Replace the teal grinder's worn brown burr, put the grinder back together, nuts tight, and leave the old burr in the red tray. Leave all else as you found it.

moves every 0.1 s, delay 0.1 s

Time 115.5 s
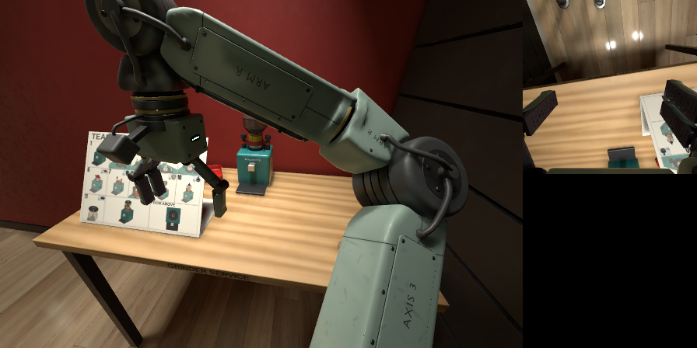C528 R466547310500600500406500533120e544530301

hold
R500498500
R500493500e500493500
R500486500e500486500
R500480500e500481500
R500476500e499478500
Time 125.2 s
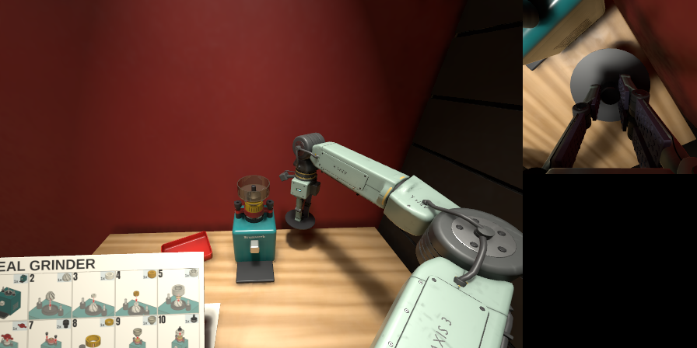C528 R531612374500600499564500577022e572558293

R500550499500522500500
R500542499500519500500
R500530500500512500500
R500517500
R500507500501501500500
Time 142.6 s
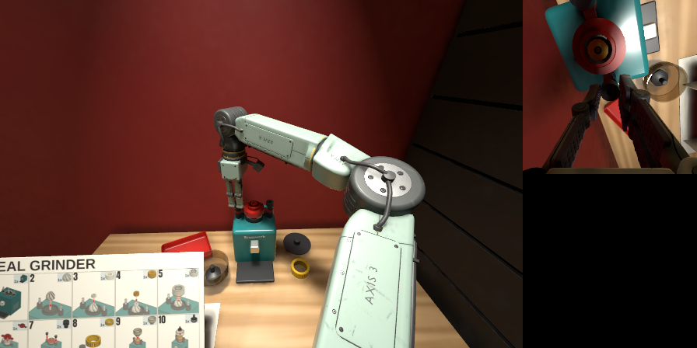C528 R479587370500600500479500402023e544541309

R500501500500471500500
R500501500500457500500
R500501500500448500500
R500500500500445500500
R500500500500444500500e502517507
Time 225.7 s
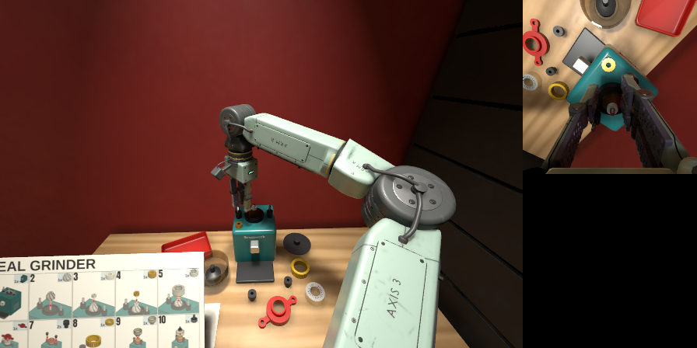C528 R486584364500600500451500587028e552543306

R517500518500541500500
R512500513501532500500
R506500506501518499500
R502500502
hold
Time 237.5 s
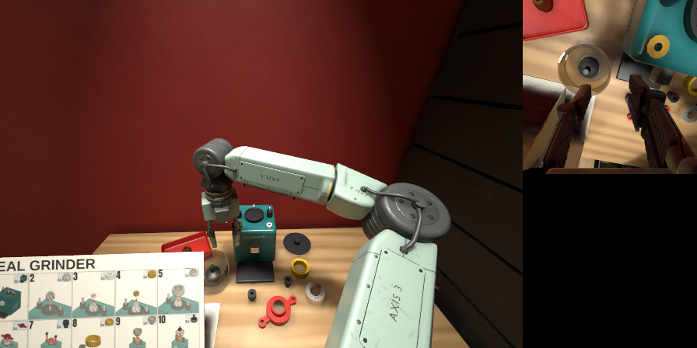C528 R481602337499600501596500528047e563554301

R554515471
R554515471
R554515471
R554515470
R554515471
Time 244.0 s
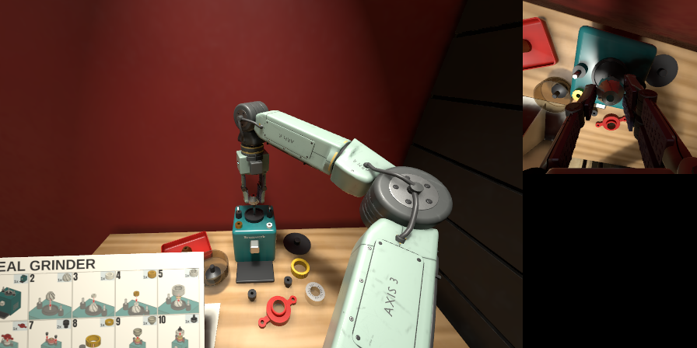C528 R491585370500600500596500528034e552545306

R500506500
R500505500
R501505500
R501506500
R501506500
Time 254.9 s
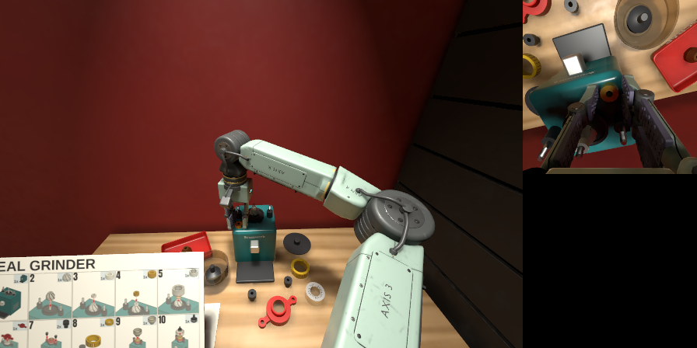C528 R480600358500600500403500523022e555558310

hold
hold
R500491500500498500492
R501481501500494500500
R505470505500484499500
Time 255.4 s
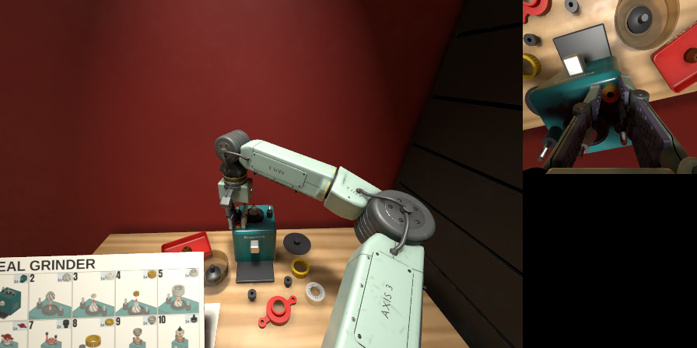C528 R480596358499600500402499519021e554556310

R510466511500473499504
R517473519500467500500e496485496
R523484525500466500500e498488496
R523491524500470500500
R517496517501477500500
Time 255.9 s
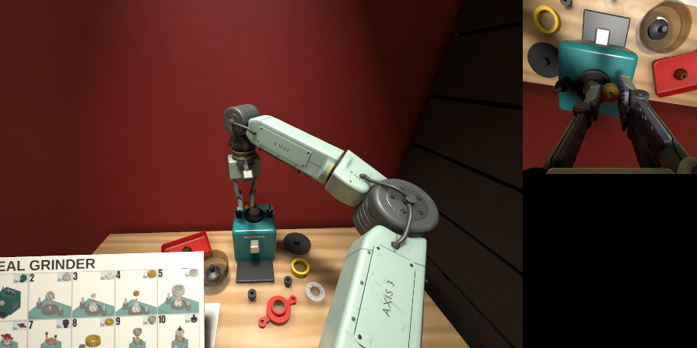C528 R489584367500600499405499469021e552552310

R509499509501487499500
hold
hold
hold
R500502501
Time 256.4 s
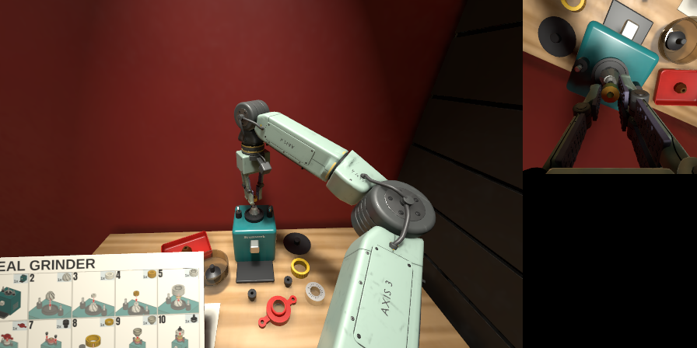C528 R492583370500600500411500454021e552553310

R500504501
R500506501
R500506500
R500506500
R500505500
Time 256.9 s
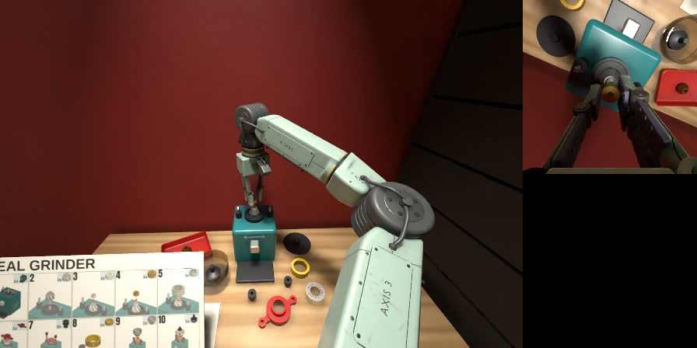C528 R492586370500600500411500454021e553554310

R500505500
R500506501
R500506501
hold
hold
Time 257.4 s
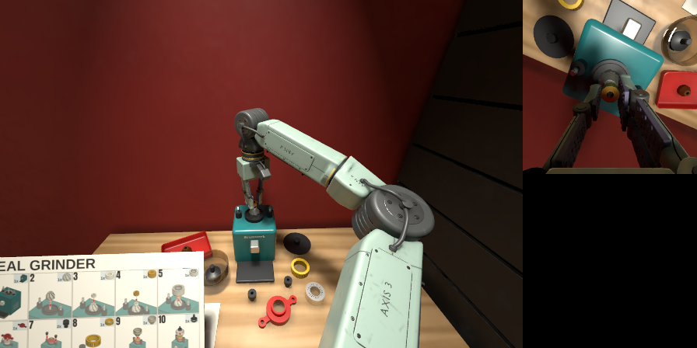C528 R492588370500600500411500454021e553555310

R501502501500514500500
R501502501500530500500
R501502501500544500500
R501502502500553500500
R501502502500557500500
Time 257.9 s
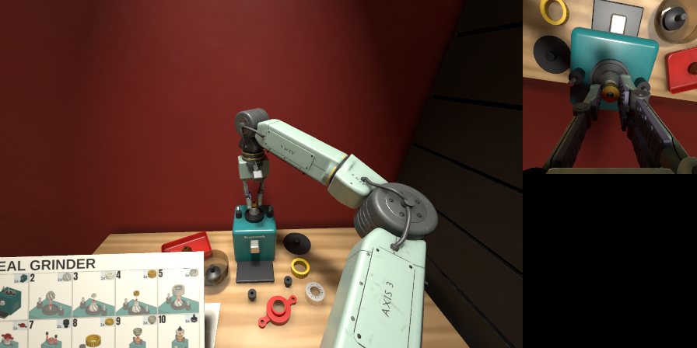C528 R492588370500600500400500501021e553552309

R501502502501557500500
R501502502501558500500
R501502502500557500500
R501502502500558500500
R501502502500559500500e500494497
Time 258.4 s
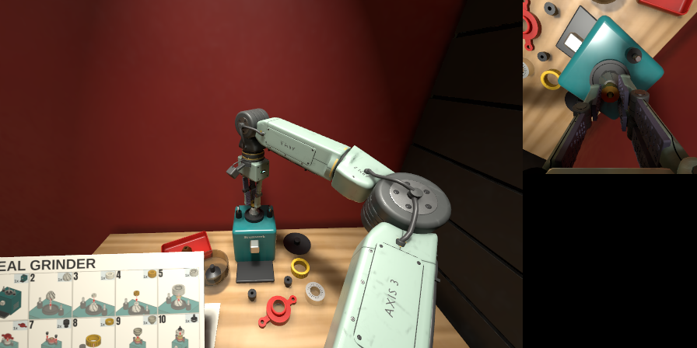C528 R492588370499600500462500593021e553545306

R501502502500557499500
R502502502500558499500e500501501
R502502502500559500500
R502502502500557500500e501502500
R502502501500557499500e500502501
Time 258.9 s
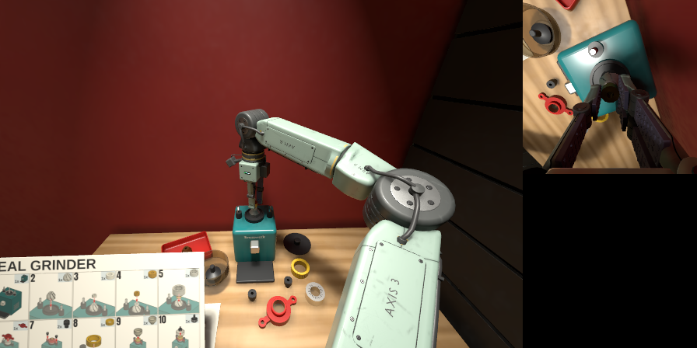C528 R492589370499600500563501578021e552544306

R502502501500557499500e501504501
R502502501500558500500e501502500
R502502501500557500500e500498499
R502502501500559499500e500501501
R502502501500558499500
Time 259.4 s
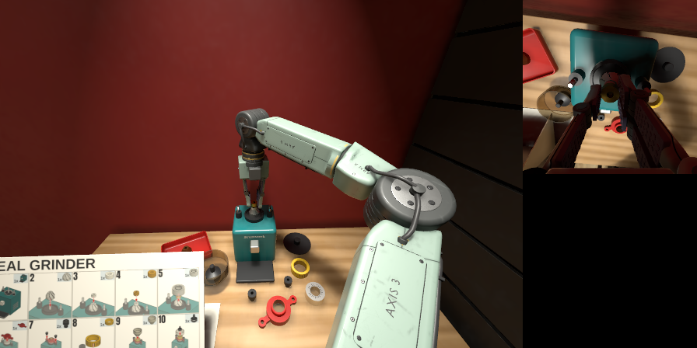C528 R492589370500600500599500483021e553545306

R502502501500558500500e500502501
R502502501500558500500
R501502501499558500500e500502501
R501502501500556500500e501502501
R501502501500548500500
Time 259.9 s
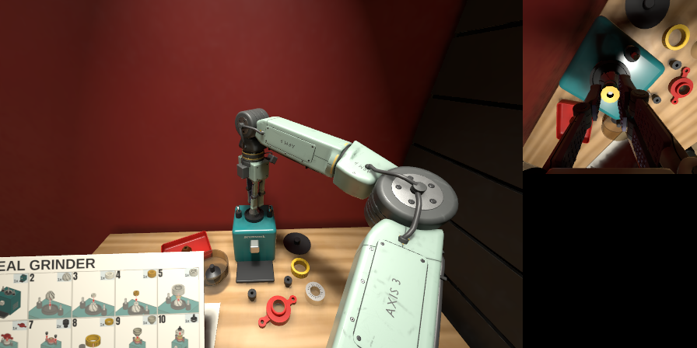C528 R492589370500600500533500406021e553545306

R501502501500535500510
R501502501500507500503
R501501501500478500509
R500500500500457499500
R500500500500446500500
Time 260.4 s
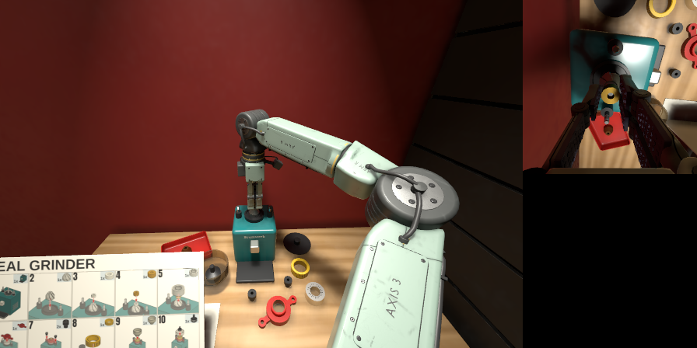C528 R492589370500600500539500408031e553545306

R500500500500443500500e502517508
R500500500500440500500
R499500500500440500500
R500500500500440500500
R500500500500442500500e500507503
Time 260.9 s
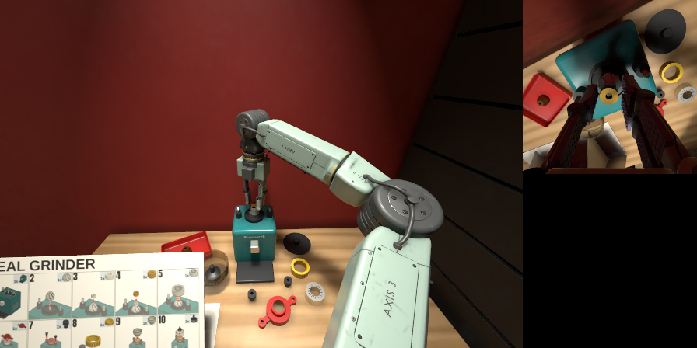C528 R492589371500600500600500493030e553553309

R500500500500442500500e500500500
R500500500501441500500
R500500500501440500500e500500500
R500500500500441500500e500496498
R500500500500441499500
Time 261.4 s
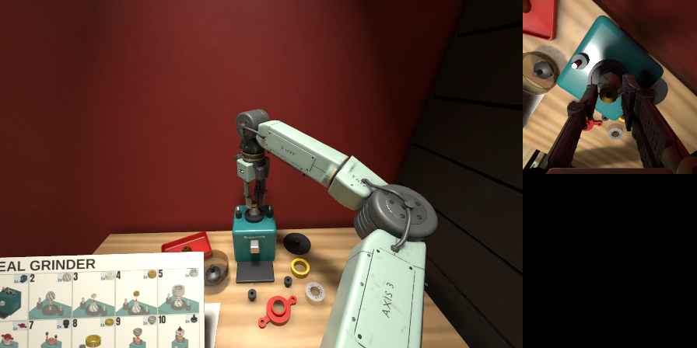C528 R492589370500600500551500586030e553553309

R500500500500441500500e500500500
R500500500500442500500
R501499500500441500500e500504502
R500500500500442500500e500497499
R500500500500442500500
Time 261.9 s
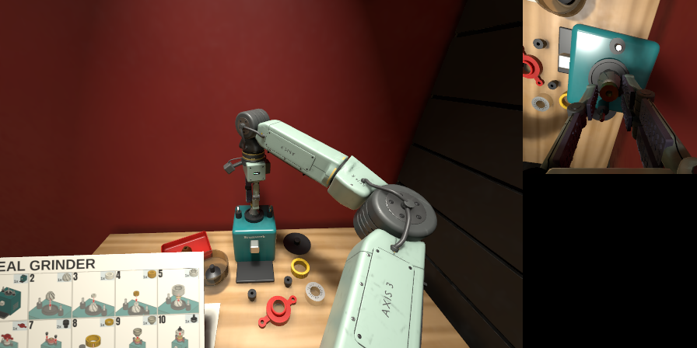C528 R492589370500600500457500590030e553554310

R500500500500440500500e500503501
R500501500500441500500e500497499
R500500500500442499495
R500499500500450500500
R500500500500463500500
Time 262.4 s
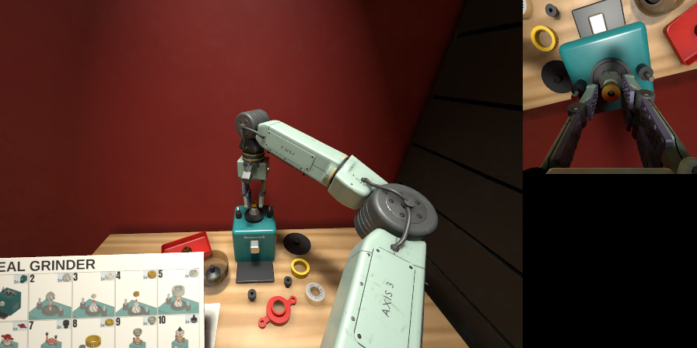C528 R492589371500600500400500496025e553556310

R500501500500479500500
R500500500500493500500
R500500500
hold
R500500500500503500490
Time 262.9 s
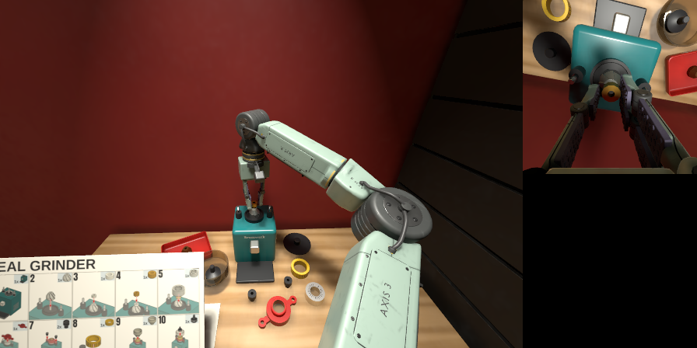C528 R492589370500600500403500477026e553557311

R500500500500515500500
R500500500500529500500
R501500501500544500500e500487494
R501500501500554500500
R501500501500559499492
